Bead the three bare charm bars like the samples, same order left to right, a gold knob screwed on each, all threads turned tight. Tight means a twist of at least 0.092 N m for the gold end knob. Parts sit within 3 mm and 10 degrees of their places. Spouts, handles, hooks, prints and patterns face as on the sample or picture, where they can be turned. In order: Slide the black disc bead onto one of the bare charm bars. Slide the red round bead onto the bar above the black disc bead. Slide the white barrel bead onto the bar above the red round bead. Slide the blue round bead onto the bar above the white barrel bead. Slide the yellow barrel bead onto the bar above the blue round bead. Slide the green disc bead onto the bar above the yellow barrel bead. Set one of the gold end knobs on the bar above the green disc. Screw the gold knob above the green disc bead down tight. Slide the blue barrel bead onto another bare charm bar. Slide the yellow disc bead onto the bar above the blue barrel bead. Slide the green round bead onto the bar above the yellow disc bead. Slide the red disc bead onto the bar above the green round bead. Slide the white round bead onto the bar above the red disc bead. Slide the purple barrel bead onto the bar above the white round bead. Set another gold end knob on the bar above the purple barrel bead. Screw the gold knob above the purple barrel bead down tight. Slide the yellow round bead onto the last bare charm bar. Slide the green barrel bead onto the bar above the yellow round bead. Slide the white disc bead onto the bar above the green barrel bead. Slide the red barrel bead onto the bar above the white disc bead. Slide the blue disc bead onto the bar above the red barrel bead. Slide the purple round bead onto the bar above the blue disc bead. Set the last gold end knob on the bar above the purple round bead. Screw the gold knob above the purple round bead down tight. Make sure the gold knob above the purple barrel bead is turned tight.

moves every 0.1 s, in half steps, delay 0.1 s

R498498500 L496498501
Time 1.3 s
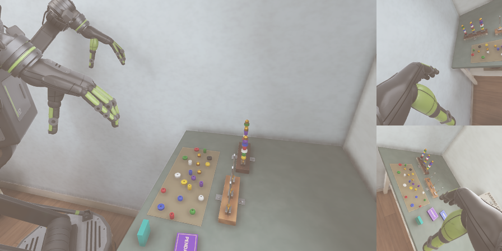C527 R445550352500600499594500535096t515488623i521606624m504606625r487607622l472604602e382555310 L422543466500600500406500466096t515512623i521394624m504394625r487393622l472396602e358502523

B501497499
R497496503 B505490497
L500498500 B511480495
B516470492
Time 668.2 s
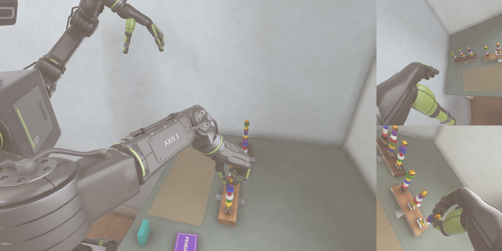C527 R525602363499600500597501525007t515537624i524558625m506559625r490540564l479539558e460546293 L464528441500600500403500477096t515512623i521394624m504394625r487393622l472396602e397507494

Rt502516494m499490496r500500497l501500497
Rt502517494i498493497r500500497
R500496500500512500500t503519492i498491497m500489495r500500497l500500498
R497496499500534500500t503522491i498490497m500488495r500500497l500500498
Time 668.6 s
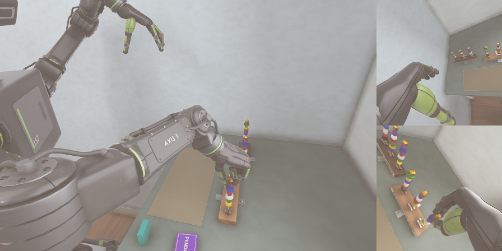C527 R526602363499600500598501522007t514536624i523558625m506559625r490540560l479539555e460546293 L464528442500600500403500477096t515512623i521394624m504394625r487393622l472396602e397507494

R497496499500550500500t504523490m500488494l500500498
R498496501500556500500t504523491m499487494r500501498l500501498
R497496499500544500500t504519493i498491497m499488495r500501498
Rt504516494i499494497m499490495l500501499
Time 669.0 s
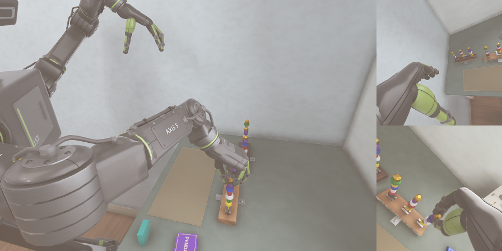C527 R525602363499600500599501486006t514537624i524558625m506558625r491541558l479540552e463545300 L464528442499600500403500477096t515512623i521394624m504394625r487393622l472396602e397507494

R499496498500504500500i499493497m500491496r499501499l500501499
hold
Rr499501499l500501499
R498496501500510500500
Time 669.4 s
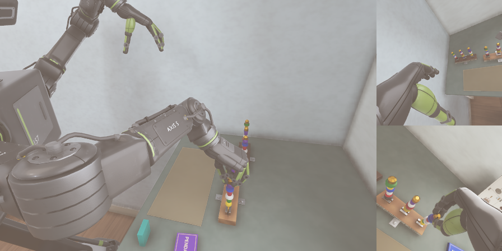C527 R525602363499600500599501484006t514537624i524558625m507558625r490541557l478541551e463545300 L464528442500600500403500477096t515512623i521394624m504394625r487393622l472396602e397507494

R498496501500524500500e509492524
R499496503499526498500r500502499
R498496501499514498500
R498496501500504500500t505517494
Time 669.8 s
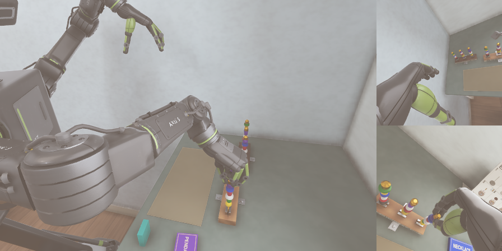C527 R526602363500600500595500470006t513537624i524557625m507558625r490543556l478542551e465544304 L464528442500600500403500477096t515512623i521394624m504394625r487393622l472396602e397507494

Rt506520493i498492497m499489495
Rt507522491i498491497m499488494
Rt507523491
hold
R499494503
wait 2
R501494502500516500500
R501494502500530500500t508523490i497491496
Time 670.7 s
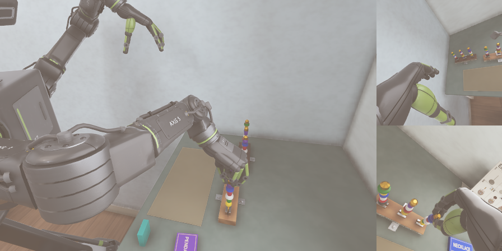C527 R526602363499600500595501468006t513537624i525557625m507558625r490543556l478542551e465544305 L464528441500600500403500477096t515512623i521394624m504394625r487393622l472396602e397507494

R499494503500524500500
hold
Rt510523490i498492497m498487493
hold
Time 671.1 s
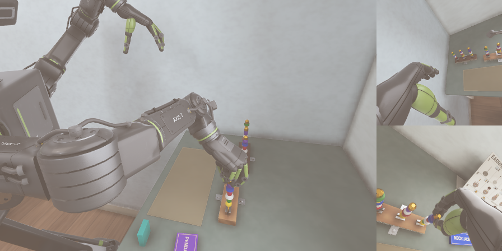C527 R526602363499600500590501456005t512537624i524556624m507558625r490543556l478542551e466544308 L464528442499600500403500477096t515512623i521394624m504394625r487393622l472396602e397507494

hold
R501494502502508499500
R501494502502514499500t511523491m500488495
R501492502499512498500
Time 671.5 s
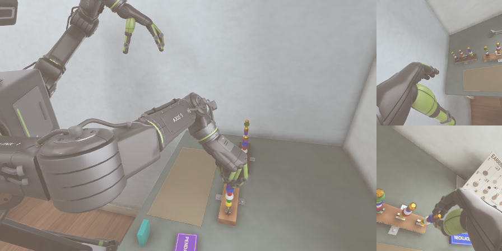C527 R526602364499600501588501453005t512537624i524556625m505557625r490543556l478542551e466544309 L464528441500600500403500477096t515512623i521394624m504394625r487393622l472396602e397507494

hold
Rt512523490i498491496
hold
R498498501500500500500
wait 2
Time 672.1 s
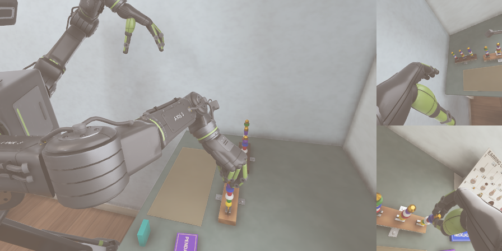C527 R525602364499600500587500450005t515537624i525556624m505558625r490543556l478542551e467544309 L464528441500600500403500477096t515512623i521394624m504394625r487393622l472396602e397507494

hold
R498498501500500500500
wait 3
Rt509521491
R500496500500498500500t505511497i498496499m500494498
R503494501502494499500t500499500i500501500m500501500
R501494502502486499500t500498500i500502500m500502500
R500496500500478500500t501497500i501505500m500504500
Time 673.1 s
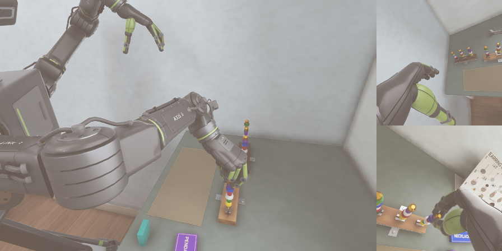C527 R526602364500600500589500454008t514535624i524557625m505559626r490543556l478542551e466544308 L464528442500600500403500477096t515512623i521394624m504394625r487393622l472396602e397507494

R497498499500460500500t501494499i500508500m500507499r500498502l500499502
R497498499501442502500t501493499i500506500m501506499r500499504l500499503
R497498497501434502500t500495500i499503501m501503500r500498507l501497504
R497498499500438500500t500499501i499501501l501499505e483506460
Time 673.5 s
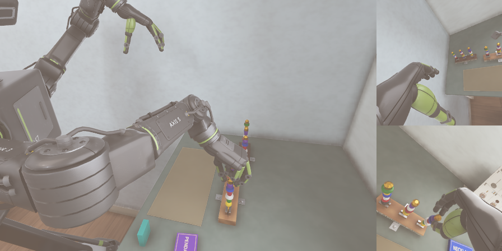C527 R526602364499600500599501487022t515529624i525564625m505566625r490542559l478541553e463546299 L464528442500600500403500477096t515512623i521394624m504394625r487393622l472396602e397507494

R497500499500462500500r500500504
Rm501499500r500500502l500500503
R498498501502498499500r500500502
Rl500500502
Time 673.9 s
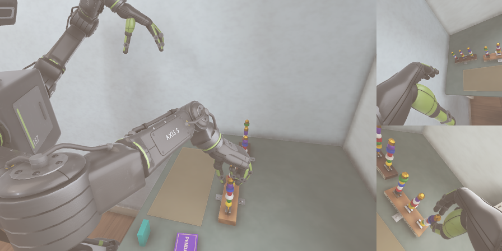C527 R526602364499600500599501510022t515528625i524565625m506565625r490541564l478539558e461546296 L464528441500600500403500477096t515512623i521394624m504394625r487393622l472396602e397507494

Rr500500502
Rr500499501
hold
R497500499
hold
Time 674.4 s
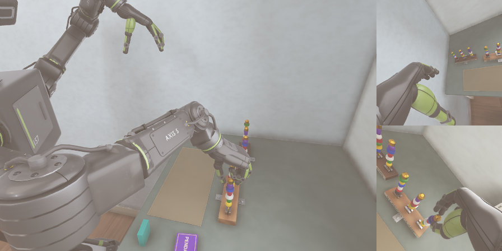C527 R526602364499600501599501510021t515529625i524565625m507565625r490540566l478539559e461546295 L464528442500600500403500477096t515512623i521394624m504394625r487393622l472396602e397507494

hold
hold
R496498500t500506500i500495500m500495500
R495498498498500501500
Rt500506500i500494500m500495500
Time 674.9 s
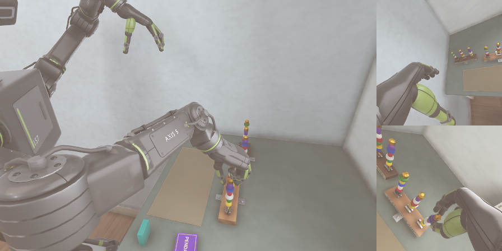C527 R526602363499600500599501510014t515533625i524561626m507561625r490540566l478539559e461546295 L464528442500600500403500477096t515512623i521394624m504394625r487393622l472396602e397507494

Rt500506500i500494500m500495500
Rt500504500i500496500m500499500
R496498501t501510496i499495498m499495497r500500499l501500499
Rt502520492i498492496m499490495r500500497l501500497
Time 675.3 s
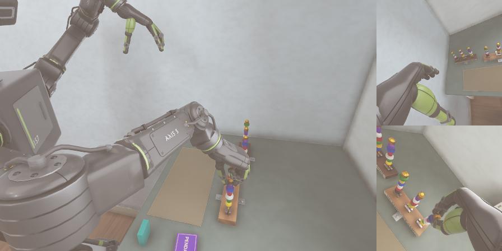C527 R526602363499600500599501510009t515535625i524558626m506560626r490540566l478539559e461546295 L464528442500600500403500477096t515512623i521394624m504394625r487393622l472396602e397507494

Rt503527487i497488494m499486493
Rt502522491i498490496m500488494r500500497l501500497
Rt501516494i499494498m500490495r500500497l501500498
Ri499495498l500500498
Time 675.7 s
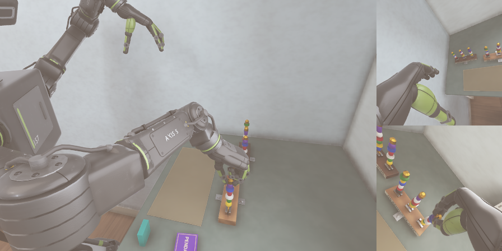C527 R525602364499600500599501510006t516537624i524556624m507560625r490540562l479540556e461546295 L464528442500600500403500477096t515512623i521394624m504394625r487393622l472396602e397507494

R499496498500504500500r500500497l500500498
R499496498499524498500l500500498
R497496499499544498500r500501497l500501498
R497496499500554500500t501519493i498493498m499488495l500501498e518490542
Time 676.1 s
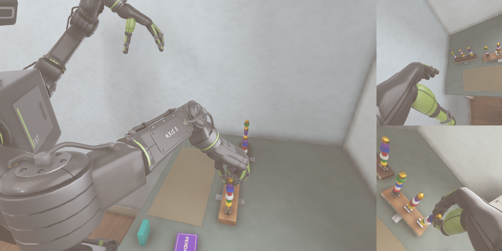C527 R525602364499600500600501493006t515538624i524556624m507561625r490540559l479540553e463546298 L464528442500600500403500477096t515512623i521394624m504394625r487393622l472396602e397507494

R499496498500552500500t503521491i498492497m499486494
R499496498499534498500t503517494i498494498m499488495r500501499l500501499
Rt504518493i498493497l500501499
Rt505518493r499501499
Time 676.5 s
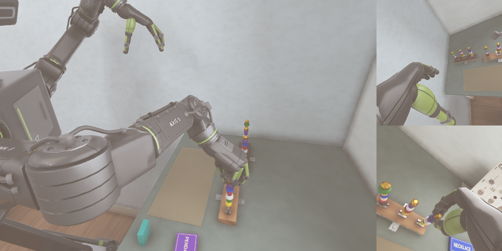C527 R526602364500600500595500468006t513537624i524556625m506559625r490541557l478541551e465545304 L464528442500600500403500477096t515512623i521394624m504394625r487393622l472396602e397507494

Rt506521491i498492496m499488494r499501499
R497496497500502500500t506524489i498490496m499487493r500501499
R497496499500516500500r500502499
R499494498500528500500m499487494
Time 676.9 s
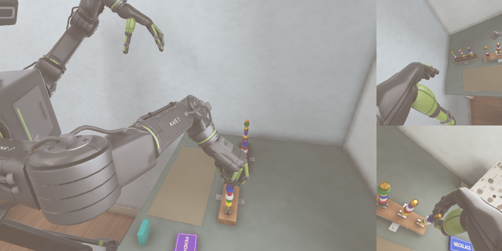C527 R525602364500600500593500464005t513538623i524556624m506559625r490542556l478542551e465545305 L464528442500600500403500477096t515512623i521394624m504394625r487393622l472396602e397507494

R499494498500522500500
hold
hold
Rt508523490
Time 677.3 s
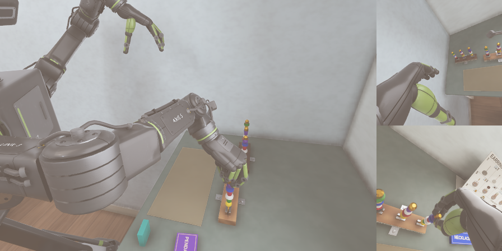C527 R525602364500600500589500455004t512538623i524556624m505559625r490543556l478542551e466545308 L464528442500600500403500477096t515512623i521394624m504394625r487393622l472396602e397507494

R499494496500502500500
R499494496500512500500
R499494496500522500500
R499494496500518500500t509524489i497491496
hold
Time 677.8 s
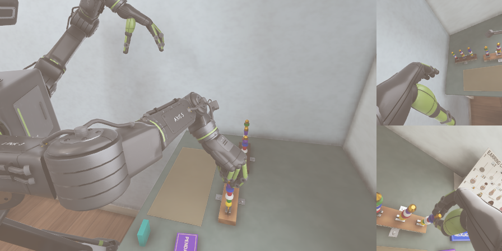C527 R526602364500600500584500446004t512538623i524555624m505559625r490543556l478542551e467545310 L464528442500600500403500477096t515512623i521394624m504394625r487393622l472396602e397507494

hold
hold
R497498497
Rt511524489m500486493
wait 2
R499496496501496502500t506515495i498494498m500491496
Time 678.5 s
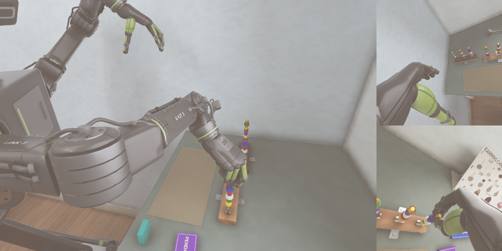C527 R525602364500600499583500445005t513538623i524556624m506559625r490543556l478542551e467545311 L464528442500600500403500477096t515512623i521394624m504394625r487393622l472396602e397507494

R499494496501492502500t501503499i500499499m500498499
R497494497500486500500t500498500i500501500m500502500
R497496497500478500500t500497500i500504500m499504500
R497496497501458502500t501493500i500506500m500507500r500499501l500499501
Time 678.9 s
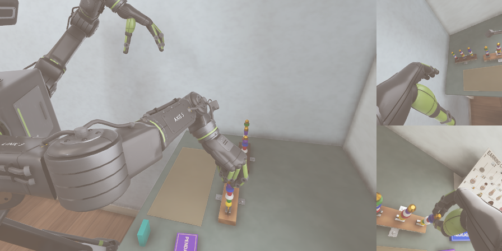C527 R526602363500600499589500454010t512535624i525558625m506561625r490543556l478542551e466545308 L464528442500600500403500477096t515512623i521394624m504394625r487393622l472396602e397507494

R497496499501438502500t502493500i500507500m500505500r500499502
R497498499500430500500i499506500m501502500r500498506l501498505e477502445
R497500499502430499500i499502501r500499504l501499504
R498498501502430499500t501500501r500499506l501498504
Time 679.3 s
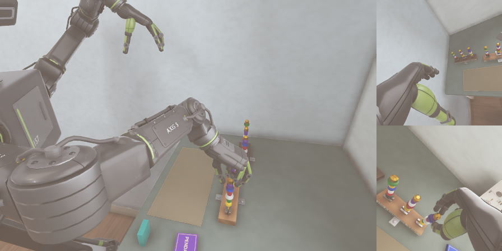C527 R525602363499600499600501501023t514528624i524566625m506566625r490541560l479540555e462546297 L464528441500600500403500477096t515512623i521394624m504394625r487393622l472396602e397507494

R498498501500436500500r500499505l500500504
R498498501500460500500l500500504
Rl500500502
Rr500500501
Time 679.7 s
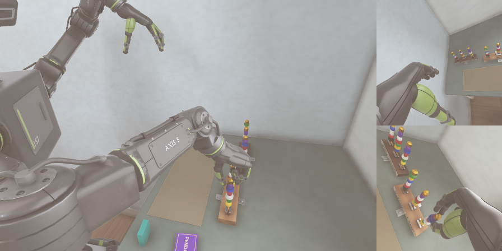C527 R526602363500600500595501532022t515529625i524565625m506566625r490540565l478539559e460548292 L464528441500600500403500477096t515512623i521394624m504394625r487393622l472396602e397507493

hold
R497498499500500500500
R497498499
Rt500506500i500495500m500496501
hold
